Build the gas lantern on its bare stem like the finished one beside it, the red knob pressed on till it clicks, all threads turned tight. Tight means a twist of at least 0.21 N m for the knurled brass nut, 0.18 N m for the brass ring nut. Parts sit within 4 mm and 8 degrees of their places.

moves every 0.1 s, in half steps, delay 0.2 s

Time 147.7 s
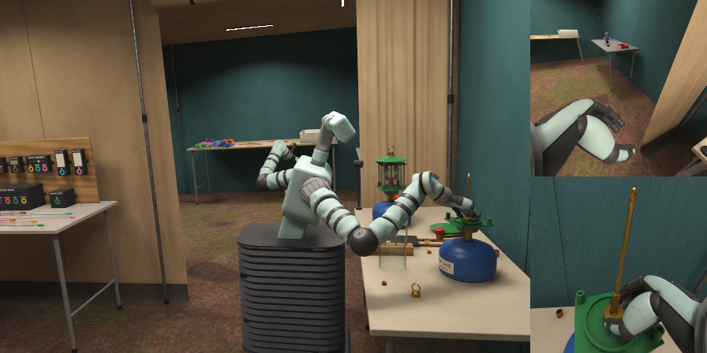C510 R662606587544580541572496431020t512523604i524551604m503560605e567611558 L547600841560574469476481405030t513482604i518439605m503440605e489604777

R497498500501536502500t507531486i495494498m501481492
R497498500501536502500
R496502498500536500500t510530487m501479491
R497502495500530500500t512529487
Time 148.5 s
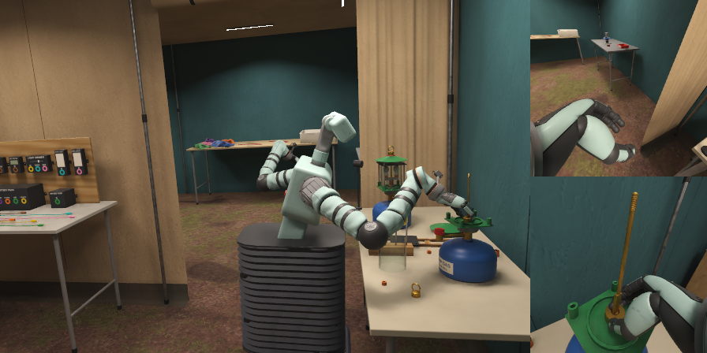C510 R662605587557580520538495408015t507526603i519545603m503562607e575608560 L547600842560574469476480405030t513482604i518439605m503440605e489604777

hold
hold
R499498498500500500500t515529487i497492497
hold
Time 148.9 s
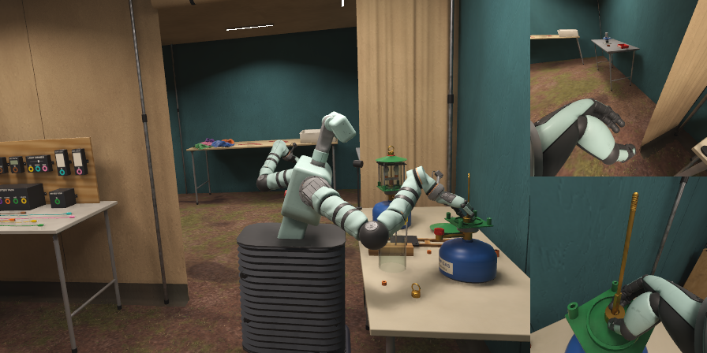C510 R662605587557580519538495407015t507526603i519545603m503562606e576608561 L547600842560574469476480405030t513482604i518439605m503440605e489604777

Rt515530486i498492497
Rt502527487i499486493m501481494
hold
Ri499486493
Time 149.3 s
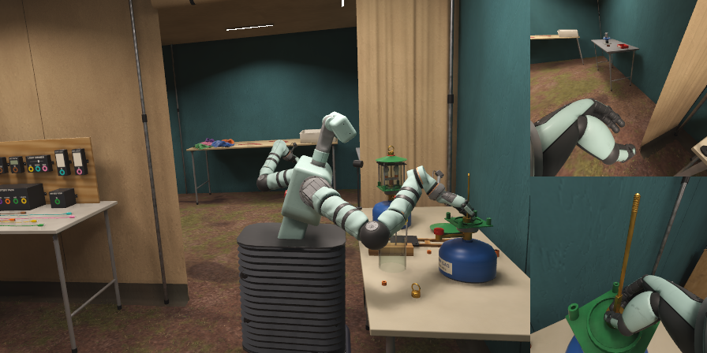C510 R662605587557580519538495408010t517530603i517544603m502561606e576608561 L547600841560574469475481405030t513482604i518439605m503440605e489604777

Rt500522489i500490495m502484494
Rt498506498i500504501m502493497
Rt496488502i501518503m501502499
Rt495482502i501522503m501505499
Rt495479502i500523502m501505499
R499502498t497485500i499518500
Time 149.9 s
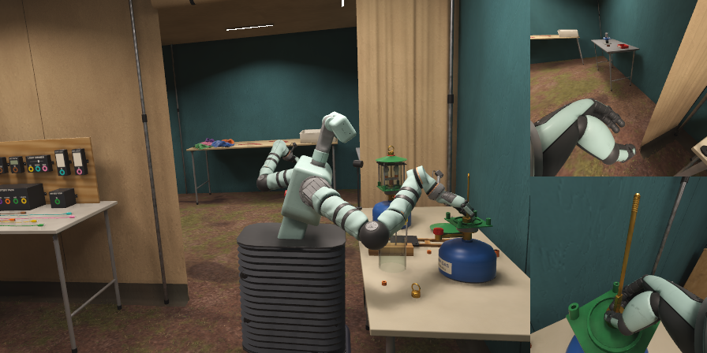C510 R662605587557580519538495407017t516528603i518551604m502563606e576608561 L547600842560574469476481405030t513482604i518439605m503440605e489604777

Rt499496500i499505500m501501500
Ri500498500
Rt500502500m500499500
hold
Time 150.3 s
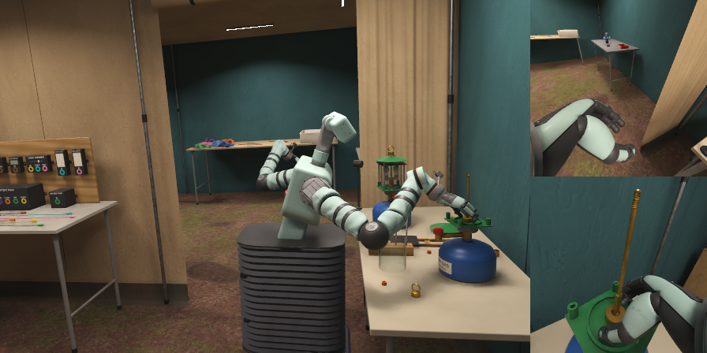C510 R662605587557580519538495407045t512510605i518570605m504567605e576608561 L547600841560574469475481405030t513482604i518439605m503440605e489604777

hold
R497498500
R496498498502502499500
hold
R495494496
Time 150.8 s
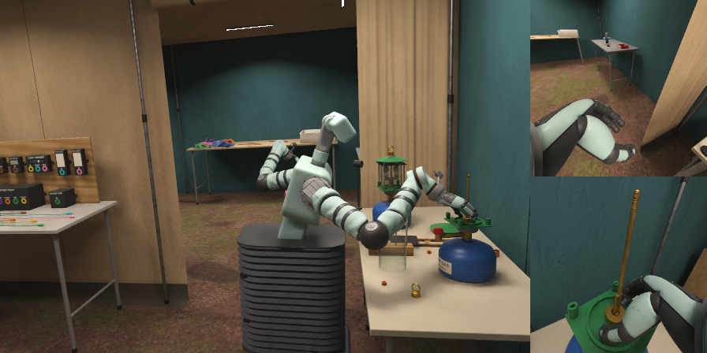C510 R662605587558579519537496407042t512512604i518566605m503566605e575608560 L547600841560574469476481405030t513482604i518439605m503440605e489604777

R486480490
R474462484
R460444474
R447432466500500503500
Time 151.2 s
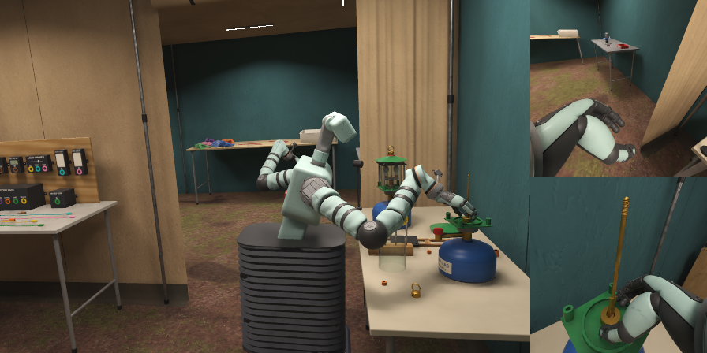C510 R659602584558579519537496407042t512512604i518566605m503566605e573605559 L547600841560574469476481405030t513482604i518439605m503440605e489604777

R435424460
R430418456500500503500e443436474
R433410459499500506500e446436479
R447408469e460430489
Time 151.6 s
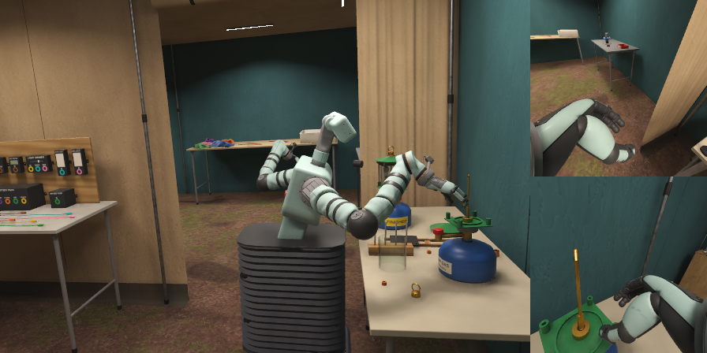C510 R648588577557580519537496407042t512512604i518566605m503566605e565596553 L547600841560574469475481405030t513482604i518439605m503440605e489604777

R493410500500500503500e511428505
R541418530501500504500e570432524
R573436552e606452541
R589454565500500503500e611462552
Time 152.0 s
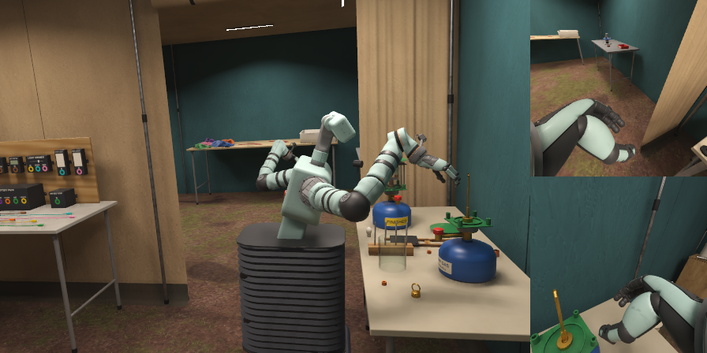C510 R644566575554582519537498407042t512512604i518566605m503566605e565577553 L547600841560574470476481405030t513482604i518439605m503440605e489604777

R594468569498500501500e604470559
R594486569498500501500e604488569
R593510567498500501500
R590534566498500501500
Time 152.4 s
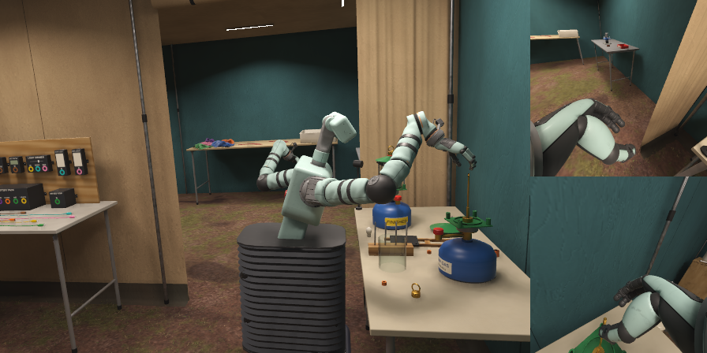C510 R664560589551584519537499407042t512512604i518566605m503566605e588571566 L547600841560574469476481405030t513482604i518439605m503440605e489604777

R583558559498500501500
R574576553498500501500
R561590545500500500500e541560545
R551600538501500502500e531568537
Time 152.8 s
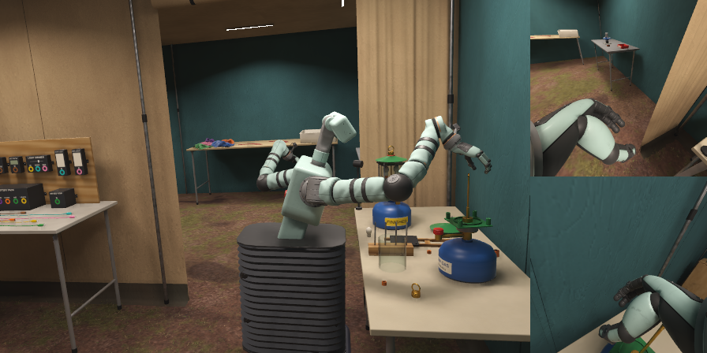C510 R682571602549585518537499407042t512512604i518566605m503566605e602576579 L547600842560574469476481405030t513482604i518439605m503440605e489604777

R543606531500500503500
R537610525
R532608522500500503500
R529608521
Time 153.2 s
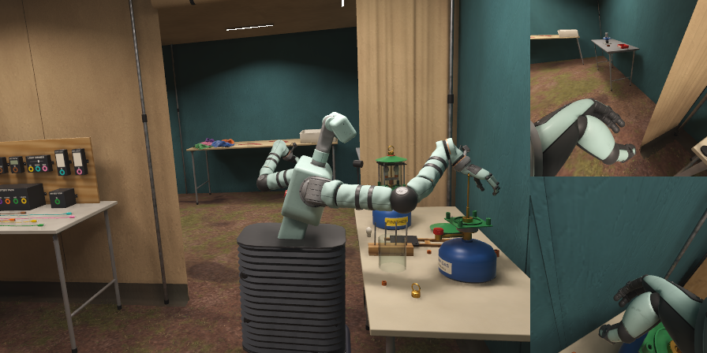C510 R693595609547586518537499407042t512512604i518566605m503566605e607590586 L547600842560574469476481405030t513482604i518439605m503440605e489604777

R526608521501500502500
R526610521501500502500
R525608519
R524602517498500501500e507530531
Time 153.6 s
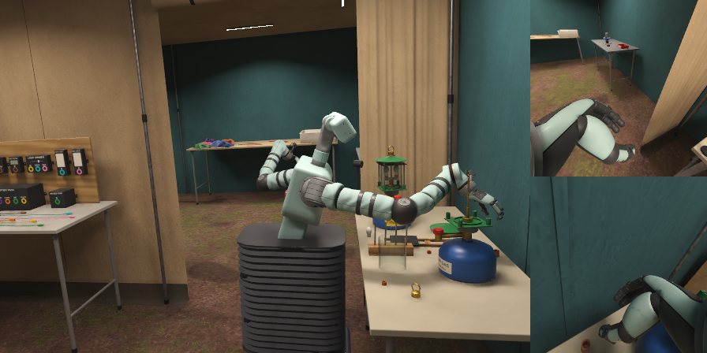C510 R700620614545588518536501407042t512512604i518566605m503566605e609601591 L547600842560574469476481405030t513482604i518439605m503440605e489604777

R519584513500500503500
R514564510
R506544505
R501524502
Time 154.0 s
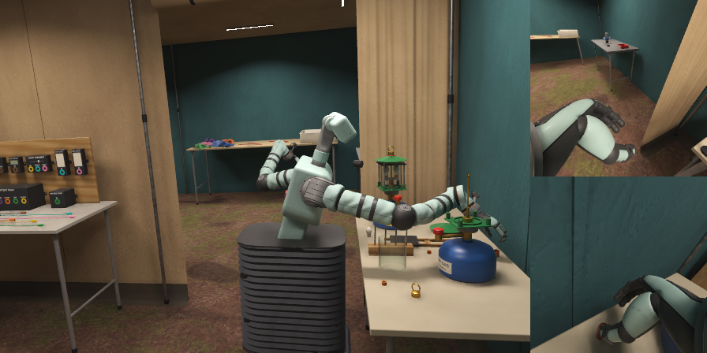C510 R705640617543588518537501407042t512512604i518566605m503566605e610607598 L547600842560574469476481405030t513482604i518439605m503440605e489604777

R497510500
R497502500
hold
hold
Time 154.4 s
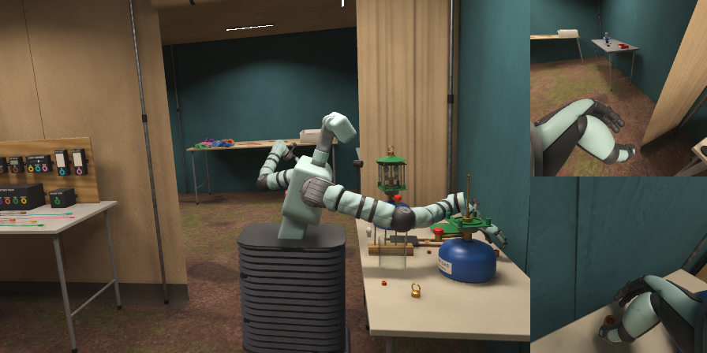C510 R705644617543588518537501407042t512512604i518566605m503566605e610608599 L547600842560574469476481405030t513482604i518439605m503440605e489604777

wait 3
R498496497
hold
R498496497
hold
hold
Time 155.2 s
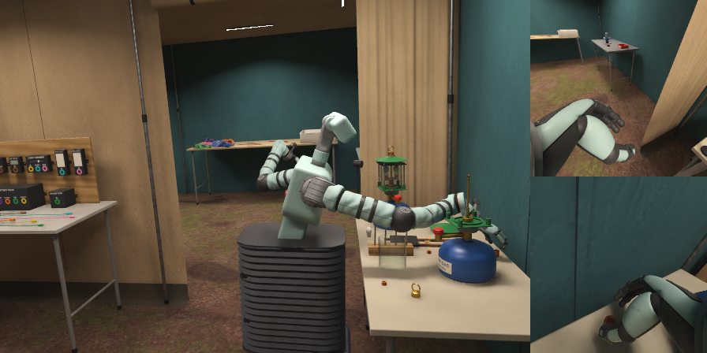C510 R705644617543588518537501407042t512512604i518566605m503566605e610608599 L547600842560574469476481405030t513482604i518439605m503440605e489604777

R497506500500498500500t500502500i500497500m500497500
R496516501t500505500i500495500m500495500
R497522502499498498500m500495500
R498524501t500504500i500496500
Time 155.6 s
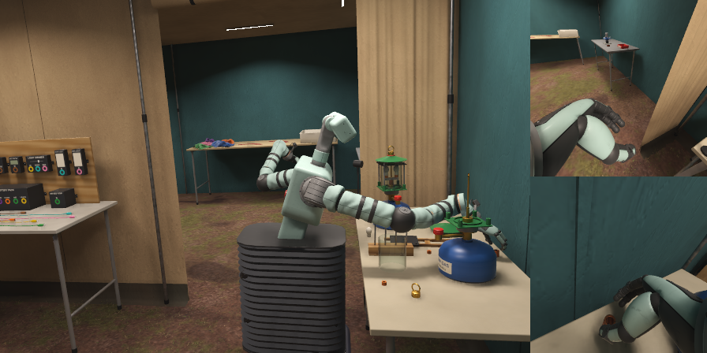C510 R705646617543588518537501407038t512514604i518564605m503564605e609609599 L547600842560574469476481405030t513482604i518439605m503440605e489604777

R497520500i500499500
R497512500t501507499i499495499m500497499
R497504500t500501500i500499500m500499500
R497500500t500506499i500496499m500497499
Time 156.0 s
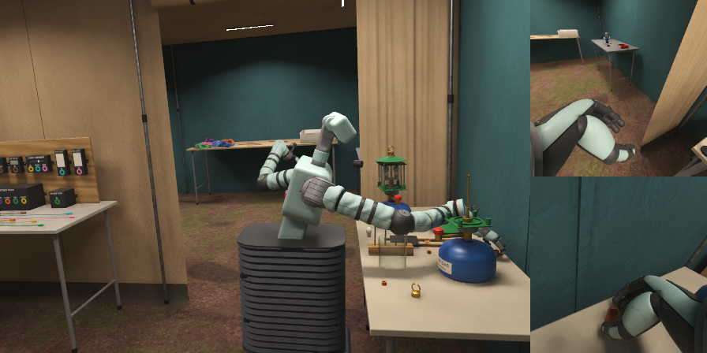C510 R705651618544588518538500407029t513518604i518560605m503560605e609611599 L547600842560574469476481405030t513482604i518439605m503440605e489604777

Rt500498500i500501500m500501500
hold
Ri500502501
hold
Rt500502500i500499500m500498500
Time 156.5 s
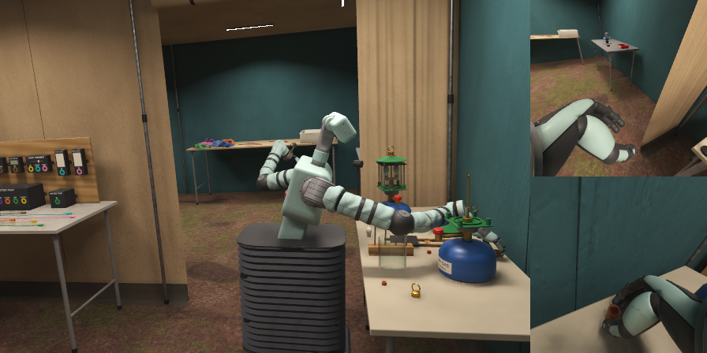C510 R705651618544588518538500407029t513519604i518560605m503560605e609611600 L547600842560574469476481405030t513482604i518439605m503440605e489604777

Rt500504500i500495500m500496500
Ri500495500m500496500
Rt500504500i500495500m500496500
Ri500495500m500496500
Rt500503500i500495500m500496500
Rt500503500i500495500m500496500
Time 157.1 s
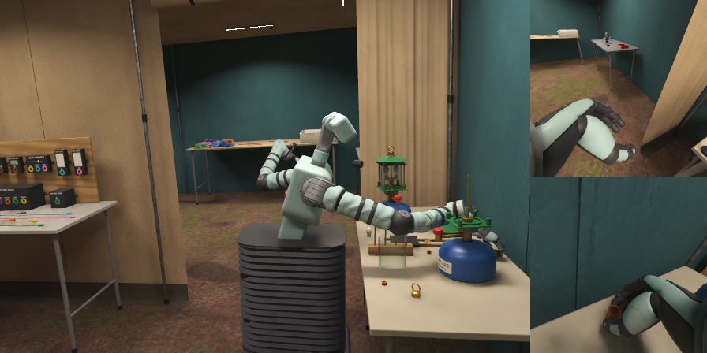C510 R705651618544588518538500407019t513523604i518554605m503555605e609611600 L547600842560574469476481405030t513482604i518439605m503440605e489604777

Rt500499500i500500499m500496500
Ri500500499m500495500
Rt500503499i500496499m500500499
Rt500510498i500493499m500500499
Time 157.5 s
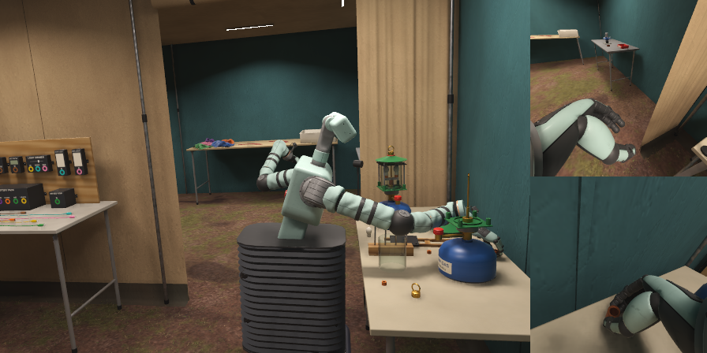C510 R705651618544588518538500407016t513523604i518552605m503551605e609611600 L547600842560574469476481405030t513482604i518439605m503440605e489604777

hold
R496494498t500508499i499495499
R498476497t501507498i499494498m500498499
R499454496500498500500t501509498i499493498m500497499
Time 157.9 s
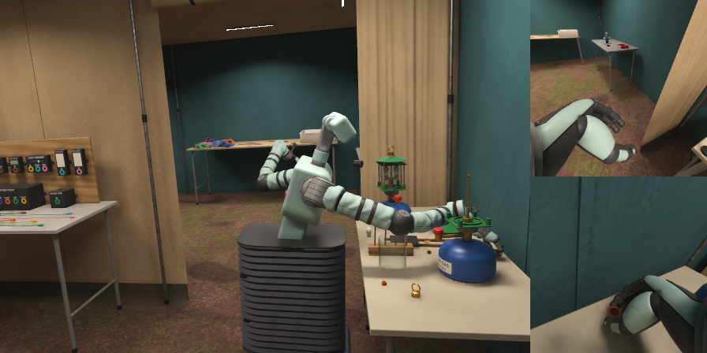C510 R705651618544588518538500407014t513525604i518550606m503552605e609611599 L547600842560574469476481405030t513482604i518439605m503440605e489604777

R500432490501496504500t501510497i500492497e508464490
R503414483501492509500m500496499
R506398481504488512500
R507390475504486512500t501511497
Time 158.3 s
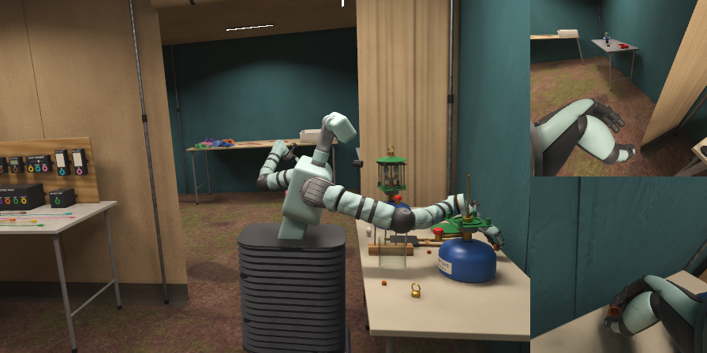C510 R705640616541589519540501408013t513525604i518550605m503551605e610604597 L547600842560574469476481405030t513482604i518439605m503440605e489604777

R508388473505482511500t502512497i499492497
R505388469505478511500t502514496i499491497m501496499
R502390464506476508500i499490496m501495498
R499392460506474505500
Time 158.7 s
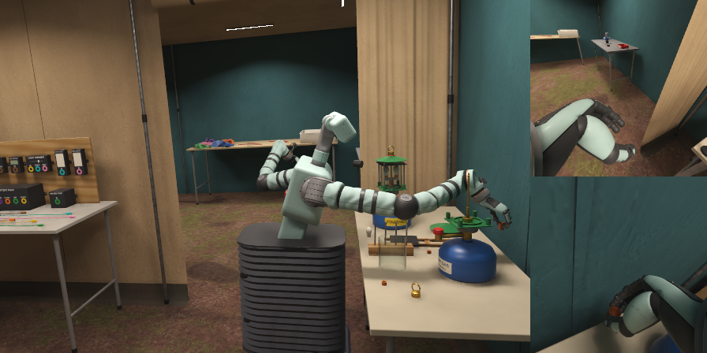C510 R707617611530592526551508414012t513525604i518549605m503551605e613591597 L547600842560574469476481405030t513482604i518439605m503440605e489604777

R493398451505472504500
R486402444506470501500
R470410440504468499500
R453416443505466497500
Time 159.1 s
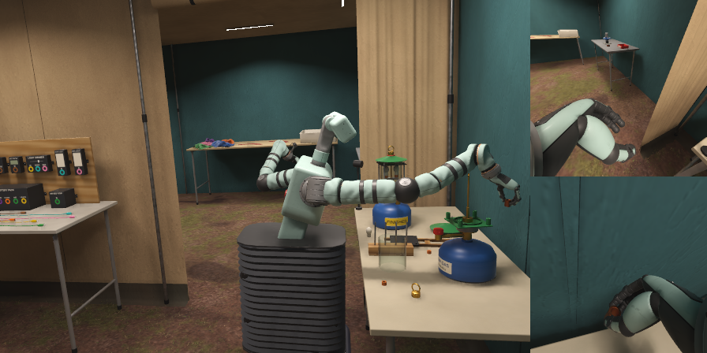C510 R706594602519591536567514427012t513525604i519549605m504551605e612576596 L547600842560574469476481405030t513482604i518439605m503440605e489604777

R435424452504464492500e465486436
R419430464503464491500
R408436474500464490500
R407440482500466490500
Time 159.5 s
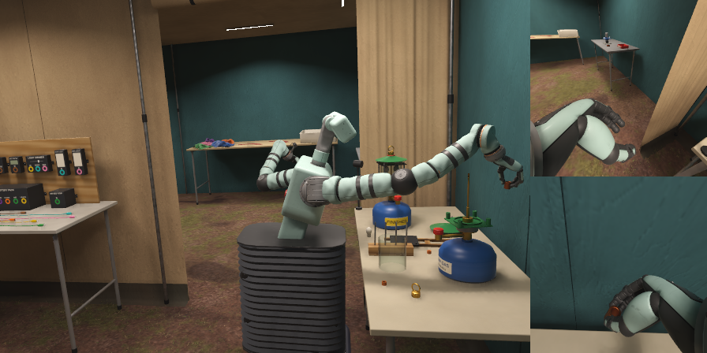C510 R695576591512590543584513448012t513525604i519549605m504551605e605573583 L547600842560574469475481405030t513482604i518439605m503440605e489604777

R403444487501466487500
R404450489501468487500
R418464491500476490500
R434478492501484494500
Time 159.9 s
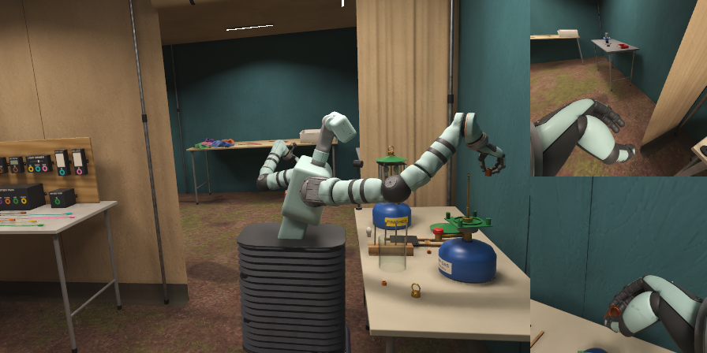C510 R675563587510589545596504472012t513525604i519549605m504551605e593575569 L547600841560574469475481405030t513482604i518439605m503440605e489604777

R456494496
R478504500500498500500t503514495
R491506501
hold
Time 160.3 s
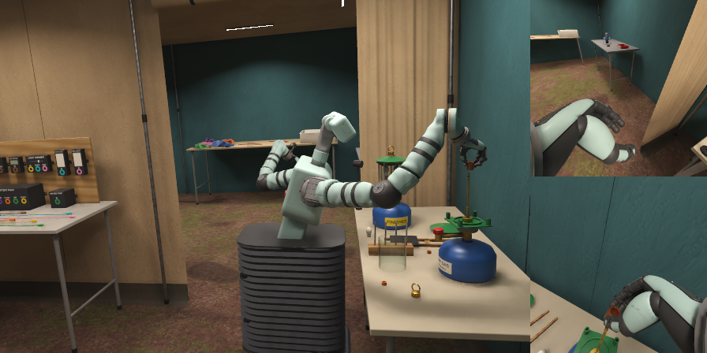C510 R662560585510588546598499481012t513525604i519549605m504551605e586576563 L547600841560574469476481405030t513482604i518439605m503440605e489604777

R496498501501500502500
hold
hold
hold
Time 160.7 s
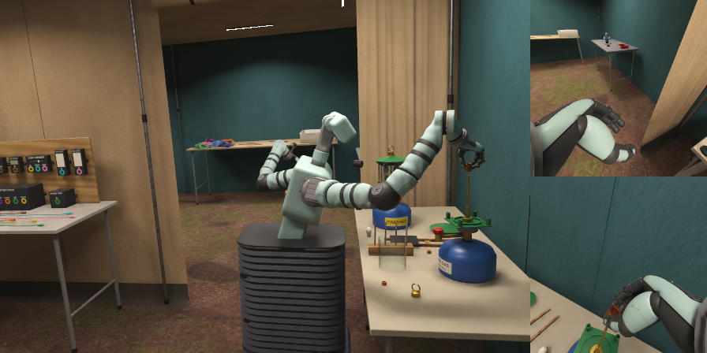C510 R662561585509588546598500481012t514525604i519549605m504550605e585577563 L547600841560574469475481405030t513482604i518439605m503440605e489604777

hold
hold
R500498503
hold
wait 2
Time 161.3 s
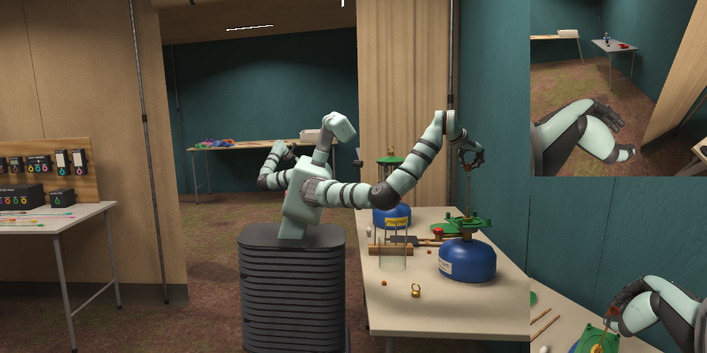C510 R662561586509588546598500481012t514525604i519549605m504550605e585577563 L547600841560574469476481405030t513482604i518439605m503440605e489604777

R497496502488500504500
R498500504477500506500
R500512503483500504500t501514496i498489496
R498526501
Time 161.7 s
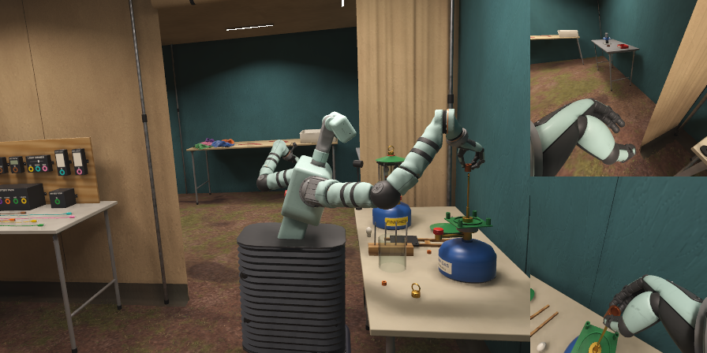C510 R662561586507592539598501481012t514525604i519549605m504550605e586575564 L547600841560574469476481405030t513482604i518439605m503440605e489604777

R497544500
R497558500
R497570500e484554487
R497576500t500512497i499491497m500497499e486558490
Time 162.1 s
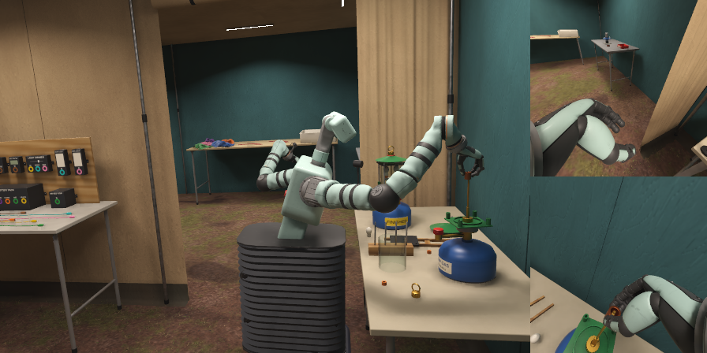C510 R662571586506593536598501481012t514525604i518549605m504550605e584581562 L547600841560574469475481405030t513482604i518439605m503440605e489604777

R498566501t500510497i499493497m500498499
R497552500
R497536500
R498520501
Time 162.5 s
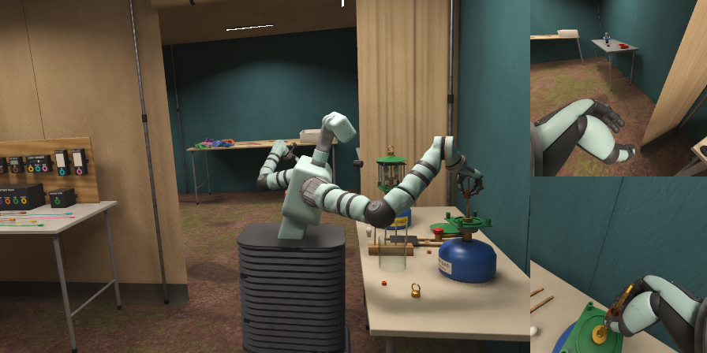C510 R662587586506593536598501481013t514525604i517549605m503550605e580592559 L547600841560574469475481405030t513482604i518439605m503440605e489604777

R498508501
R498500501
R498498501
hold
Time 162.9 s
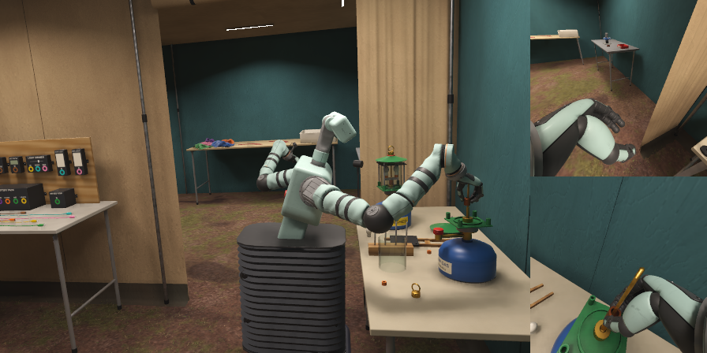C510 R662590586506593536598501481013t514525604i517549605m503550605e579594559 L547600841560574469476481405030t513482604i518439605m503440605e489604777

hold
Rt499510498
R500496500502500499500
R501498502503500498500
R500502500
R497504500
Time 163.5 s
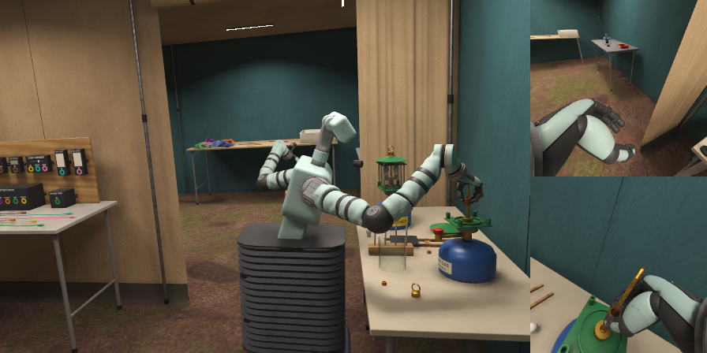C510 R662590586507593537598501481013t513524605i517549605m503551605e579594559 L547600841560574469476481405030t513482604i518439605m503440605e489604777

R498506501
R498506501
R498506501
R497508500
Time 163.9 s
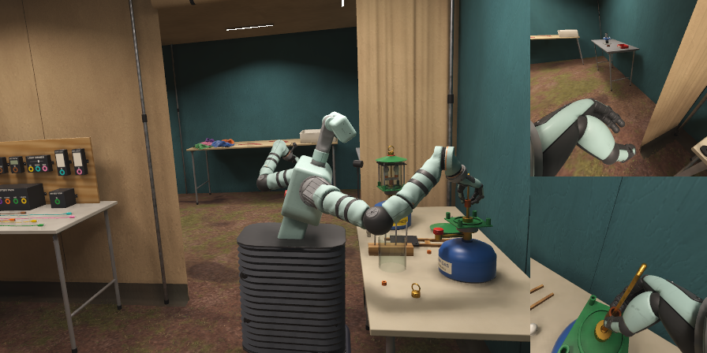C510 R662592586507592538598500481013t512524605i517549605m503551605e579596559 L547600841560574469476481405030t513482604i518439605m503440605e489604777

R497508500
R497508500
R498508501
R498508501
